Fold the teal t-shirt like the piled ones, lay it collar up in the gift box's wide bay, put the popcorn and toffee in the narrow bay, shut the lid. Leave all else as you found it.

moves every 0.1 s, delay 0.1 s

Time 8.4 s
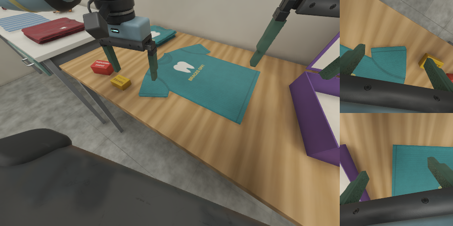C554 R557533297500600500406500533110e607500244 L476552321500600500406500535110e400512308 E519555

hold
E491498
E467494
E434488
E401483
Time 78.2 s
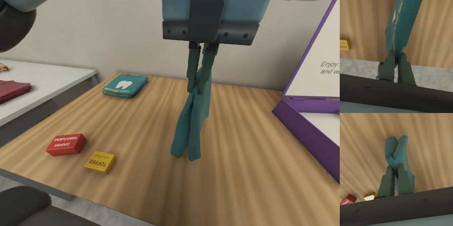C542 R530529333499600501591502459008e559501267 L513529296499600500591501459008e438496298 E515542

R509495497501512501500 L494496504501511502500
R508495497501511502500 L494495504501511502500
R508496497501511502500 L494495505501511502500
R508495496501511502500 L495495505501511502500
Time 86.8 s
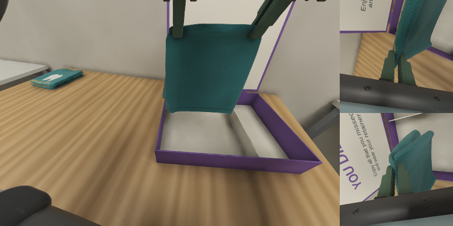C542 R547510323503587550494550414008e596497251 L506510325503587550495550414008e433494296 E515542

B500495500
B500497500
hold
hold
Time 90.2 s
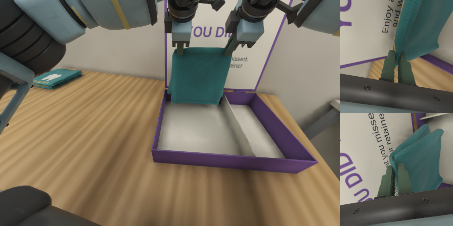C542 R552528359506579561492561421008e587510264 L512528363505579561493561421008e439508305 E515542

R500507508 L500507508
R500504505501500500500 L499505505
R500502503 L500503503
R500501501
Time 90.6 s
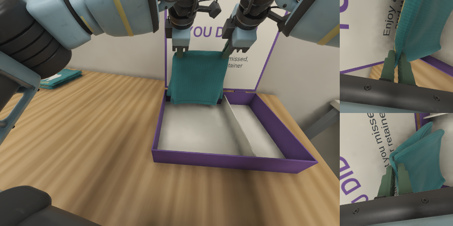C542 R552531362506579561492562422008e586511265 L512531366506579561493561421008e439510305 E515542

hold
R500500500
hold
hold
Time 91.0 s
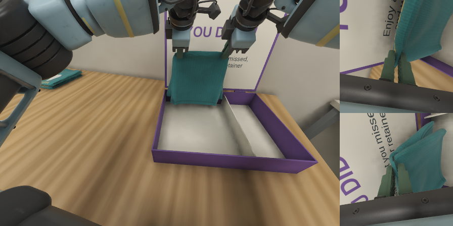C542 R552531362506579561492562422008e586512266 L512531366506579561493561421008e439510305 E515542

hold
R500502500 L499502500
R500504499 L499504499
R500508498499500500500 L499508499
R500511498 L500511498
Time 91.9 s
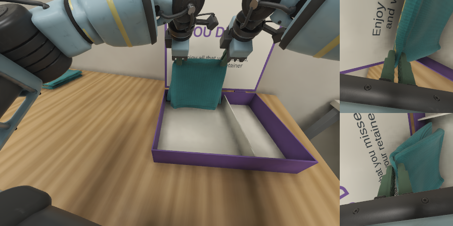C542 R552538359506580560493560421008e591515265 L511538363506580560493561421008e436513307 E515542

R499509478497500500500e514497491 L499508478498500500500
R498508474497500500500 L498507474498500500500
R498507474498500500500 L498507474497500500500e491498499
R498509475497500500500 L498509476497500500500e492498499
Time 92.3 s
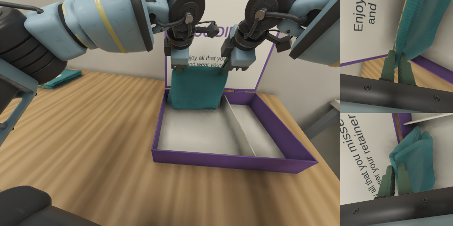C542 R551542350506582557493558419008e597514261 L510542354506581558493558419008e432513307 E515542

R499512477497500501500 L498512478497500501500
R498514478497500501500 L498514478497500501500
R499515479496500500500 L499515479497500500500
R499515480496500500500 L499515479497500500500
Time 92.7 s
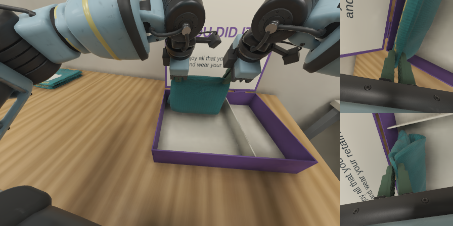C542 R550548340505584554492554416008e602515258 L509548344505584554492555417008e429514307 E515542

R498516481497500500500 L498516481496500500500
R499517481497500500500 L498517481
R499519482497500500500 L499518482497500501500
R499519482497500501500 L499519482497500501500
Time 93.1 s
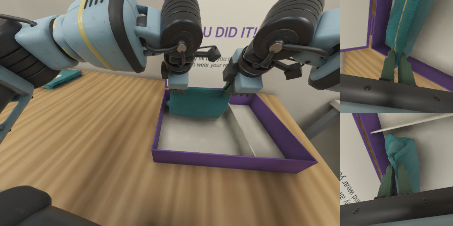C542 R550555331505586550492551414008e606518256 L509555335505586551492551414008e428517308 E515542

R499519482496500501500 L499519483497500500500
R498519482496500500500 L499519483496500500500
R499519483496500500500 L499519483496500500500
R499519483496500500500e505504497 L499519482496500501500
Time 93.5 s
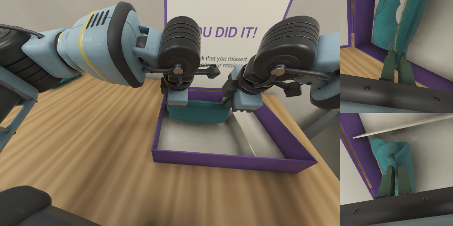C542 R549562324504588546492547412008e609520255 L508562329505588547492547412008e428520309 E515542

R499519482496500500500e505503497 L499519482496500501500e500505501
R499518482496500500500 L499519483496500500500
R499518482496500501500 L499518483496500500500
R498518483496500501500 L498518482496500500500
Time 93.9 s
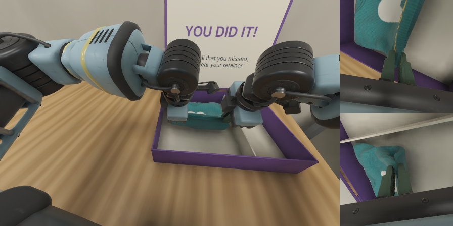C542 R548571316504591541492541409008e611523253 L507571320504591541492541409008e428523310 E515542

R498517482496500500500 L499517481496500501500
R499515482495500500500 L499516482495500501500
R499513483495500500500 L499513484496500500500
R499512485496500500500 L499512485496500500500
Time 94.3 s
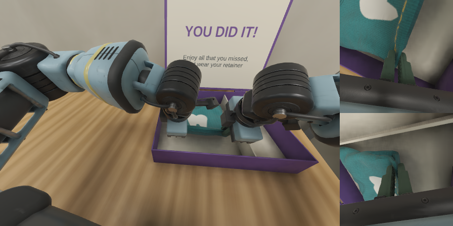C542 R547578308503594535491535407008e613526253 L506578312503594535491535407008e429527311 E515542

R499509488497500500500 L499509488497500500500
R500507490497500500500 L499507490497501500500
R500505493 L500504494
R500503496 L500503496499500500500
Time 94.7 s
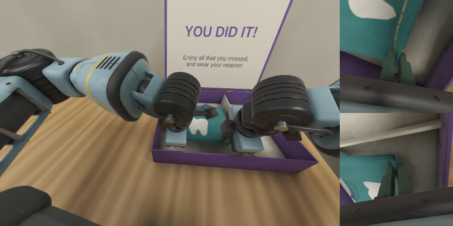C542 R547582303503595531491531405008e614527252 L506582307504595531491531405008e429529311 E515542

hold
hold
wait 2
L500499500500500501522
L500500500500500500500
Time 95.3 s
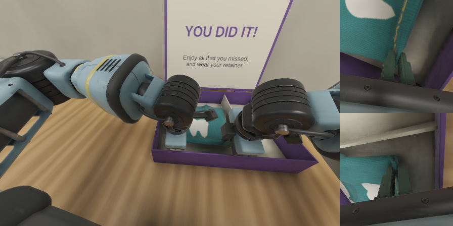C542 R547582302503595531491531405008e614528252 L506583306503595531491531405008e429529311 E515542

L503500500500500498500
L505500500500501495500
L508500499500503492500
L510500499499504489500
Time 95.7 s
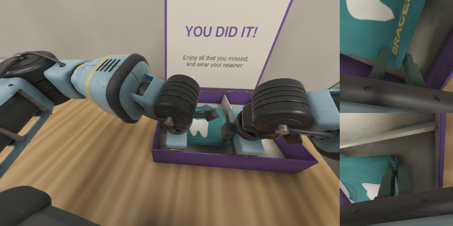C542 R547582302503595531491531405008e614528252 L507583306507595531491531405030e429529311 E515542

L511500500499504488500
L511500499499504489500e489506499
L510500499499503490500
L508501500500502492500
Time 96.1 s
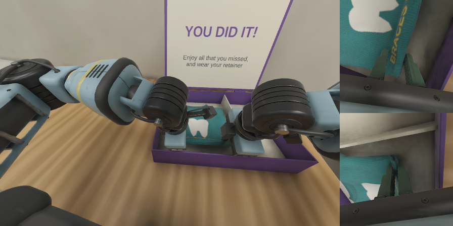C542 R547583303503595531491531405008e614528252 L513583306526592528491531405030e423534311 E515542

L505503501500502494500
L503505501
L501506501
L501505502
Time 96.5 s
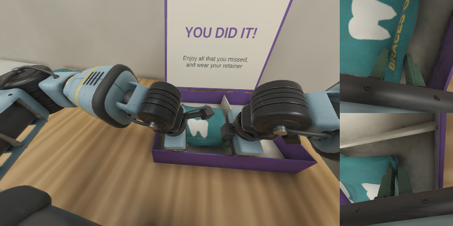C542 R547583303503595531491531405008e614528252 L514585306533591527491531405030e421537311 E515542

hold
hold
hold
L500502502499500499500
L500501502495500499500
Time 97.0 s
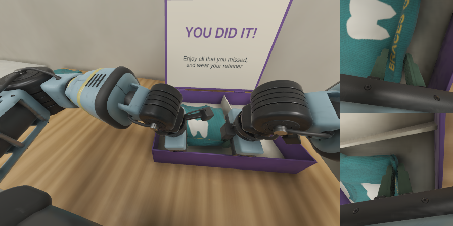C542 R547583303503595531491531405008e614528252 L515585306533591526491531405030e421537311 E515542

L500501503491500500490
L500501502489500500490
L500501500490500500490
L500501499494501500490
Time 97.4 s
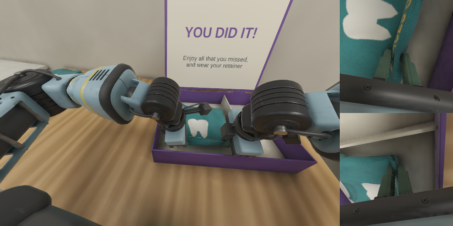C542 R547583303503595531491531405008e614528252 L515586307533593514491518402020e419539311 E515542

L500501499
hold
L500501499500500501495
L500501499500500501495
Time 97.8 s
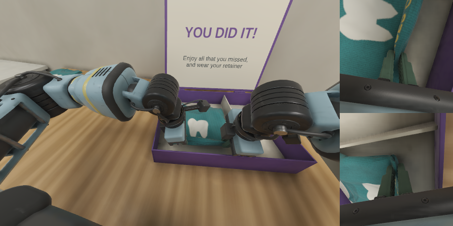C542 R547583303503595531491531405008e614528252 L515586307533594510490514402011e419540311 E515542

hold
hold
hold
hold
R500500500498500501522
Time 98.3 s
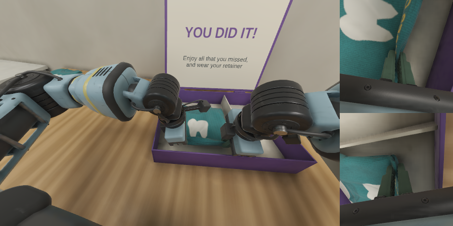C542 R547583303503595531491531405008e614528252 L515586307532594511490514402007e420540311 E515542

R499500500496500502500
R497500500496500503500
R494500500497499505500
R490500501497498509500
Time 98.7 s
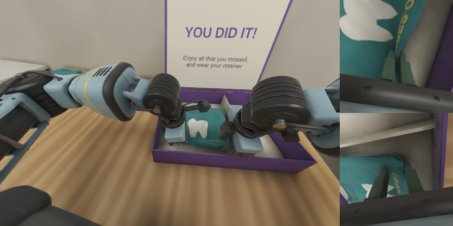C542 R546583303498597526491525404030e614529252 L515586307532594511490514402007e420540311 E515542

R487500502496497512500
R486500502496497512500
R485500501496498512500
R487500501496498511500
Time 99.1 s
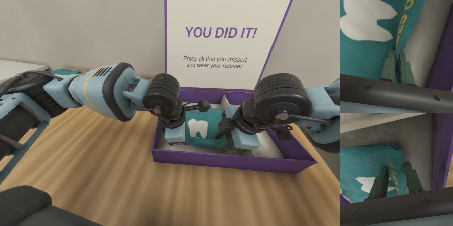C542 R540583303480596520490518402030e615534252 L514586307532594511490515402007e420540311 E515542

R490500501497498509500
R494502501498499506500
R496505501499500503500e502502499
R498507501
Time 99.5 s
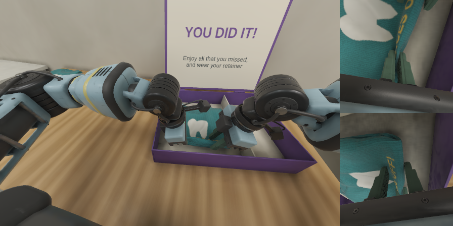C542 R537584304471594516490514401030e616536252 L514586307532594511490514402007e420539311 E515542

R499507502
hold
hold
R500500500500500501500
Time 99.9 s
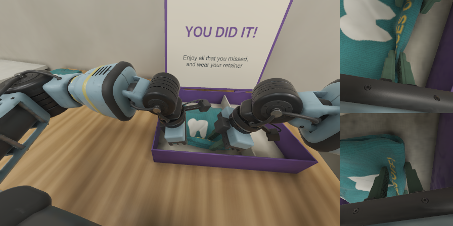C542 R536585304471594516490514401030e615536252 L514585306532594511490514402007e420539311 E515542

hold
hold
R501501500500500499490
R501502500500499499490
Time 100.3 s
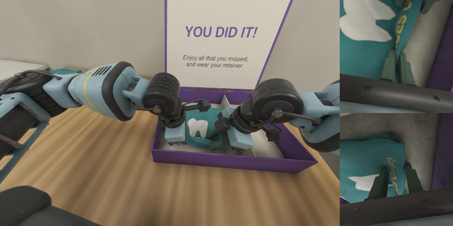C542 R536586304470594516490514401030e616537252 L514585306532594511490514402007e420539311 E515542

R500502500500499500490
R500501500500500500490
R500500499500500500490
R500500499500500500494
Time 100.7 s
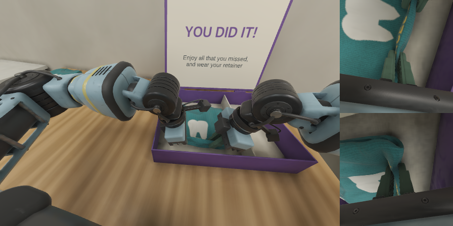C542 R536586304470594516491514401011e616537252 L514585306532594511490514402007e420539311 E515542

R500500499500500500494
hold
R501501500
hold
hold
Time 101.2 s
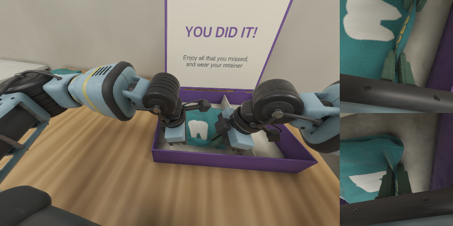C542 R536586304470594516491514401006e616537252 L514585306532594511490514402007e420539311 E515542

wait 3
R500501501 L500500499499499500500
R500499502 L500498499
R500496504500501499500 L501494502
R501492506 L501491505
R501487508500500500500 L501487508
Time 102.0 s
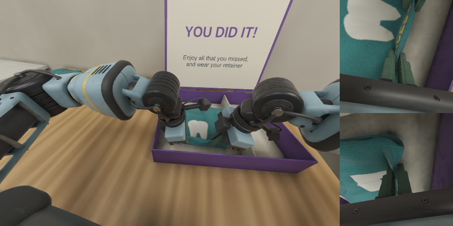C542 R536584305471594516490514401006e615536253 L515584307532594510491514401007e420538311 E515542

R500484509 L500484510
R501481511 L500481511e500488499
R501479513 L501479513
R501479514 L501478514
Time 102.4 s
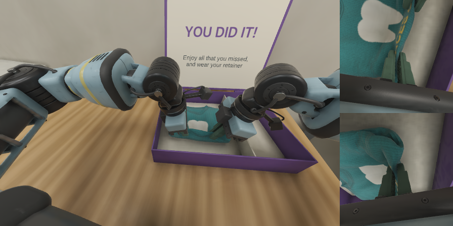C542 R537577309471594516490514401006e613532254 L515576311532594510491514401007e420534311 E515542

R501480514 L501480514
R501479514 L501480514
R501479514 L501479514
R501480515 L501479515
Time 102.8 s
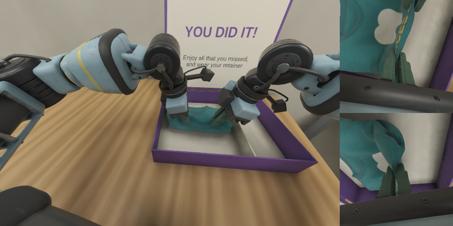C542 R538568315471594516491514401006e609529257 L516567317532594510491514401007e422530310 E515542

R500481516500500500500 L501481515499500500500
R501481516499500500500 L501481516
R501480516 L501481516499500500500
R501480516 L501480516
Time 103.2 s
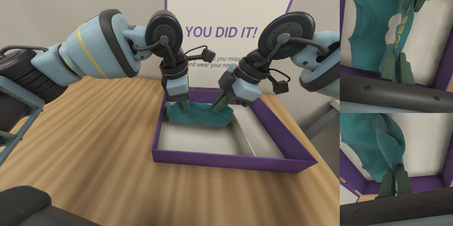C542 R538559322471594515490513401006e604525260 L516558324532594509491512401007e424527310 E515542

R501481515499500500500 L501480515499500500500
R501480516 L501480516499500500500
R501480516499500500500 L501481516499500500500
R501480515 L501480515499500500500
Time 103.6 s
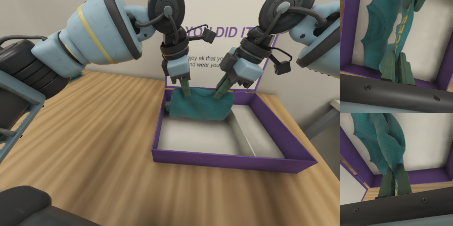C542 R539550329470595514491511401006e597521263 L517550331532594507491511401007e428523310 E515542

R501480514499500500500 L500480514
R501479513 L501479513499500500500
R501479514499500499500 L501479513
R501479514 L501479513499500500500
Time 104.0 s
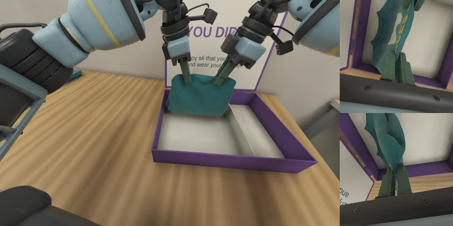C542 R539541335470595512491509401006e588516266 L517541337532595506491509401007e433519309 E515542

R501479513499501500500 L500479513
R501480511 L500480512499500500500
R501483510 L501482510
R501485509 L501486508
